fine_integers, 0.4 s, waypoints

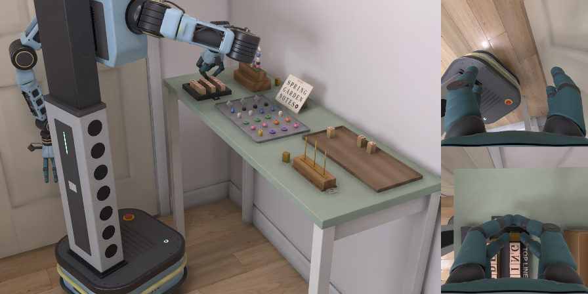R 446 -73 866, 16 44 -88, 94 -34 -1, 0, tips 19 -8 128, 19 4 126, -19 15 130, -19 -14 130. L -45 348 465, 0 0 -100, 70 71 0, 112, tips 19 66 131, 19 -66 131, -19 -66 131, -19 66 131. Base. Camera -991 -1531 1626, 63 62 -47, 69 -72 -1
44565,-7278,86562,-23011,-16037,-5655,0,1858,-777,12752,1857,405,12634,-1857,1477,13035,-1857,-1403,12998,-4547,34778,46513,-11850,-29062,25,11170,1854,6609,13105,1857,-6608,13105,-1857,-6608,13105,-1857,6610,13103,0,0,0

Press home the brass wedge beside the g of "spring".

44528,-7241,86729,-23033,-16058,-5643,1251,1858,-1473,12948,1857,1393,12926,-1857,1277,12935,-1857,-1351,13018,-4554,34874,46436,-11995,-29033,108,11170,1854,6610,13104,1857,-6608,13104,-1857,-6608,13104,-1857,6613,13102,-4,-2,-1
